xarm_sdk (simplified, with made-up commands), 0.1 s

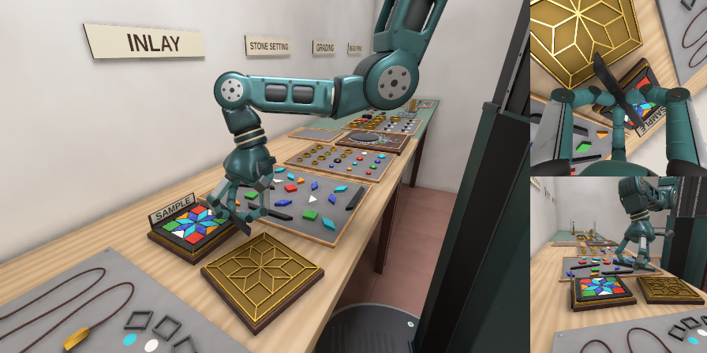R 424 138 67, 35 20 -92, 94 -2 35, 16, tips 0 -15 136, 17 10 136, -13 8 136. Base. Camera 225 534 352, 27 -87 -41, -96 -27 -5
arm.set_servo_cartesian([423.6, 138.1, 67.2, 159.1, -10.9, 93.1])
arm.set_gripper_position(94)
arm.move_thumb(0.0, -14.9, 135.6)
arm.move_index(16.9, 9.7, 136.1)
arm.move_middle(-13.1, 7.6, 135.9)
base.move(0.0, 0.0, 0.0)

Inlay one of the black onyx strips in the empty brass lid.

arm.set_servo_cartesian([407.6, 192.6, 60.2, 165.3, -12.3, 91.5])
arm.set_gripper_position(9)
arm.move_thumb(0.0, -12.8, 134.4)
arm.move_index(9.9, 4.7, 131.2)
arm.move_middle(-9.2, 6.6, 133.6)
base.move(-0.3, 0.0, 0.0)
